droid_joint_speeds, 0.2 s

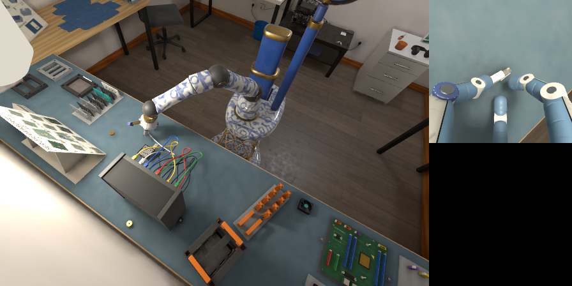R joints 27 44 -19 76 -9 51 127, 482 -437 37, -7 -38 -92, -94 -29 19, 24, tips 0 -21 147, 17 10 146, -17 10 146. Torso joints 414. Base. Camera 919 126 953, -49 -18 -85, -44 89 7

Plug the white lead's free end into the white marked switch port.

[-0.03, 0.10, -0.06, -0.12, 0.04, 0.12, 0.19, 0.83, 0.000, 0.000, 0.000, 0.000, 0.000, 0.000, 0.000, 0.000, 0.000, 0.000, 0.000, 0.000, 0.00]
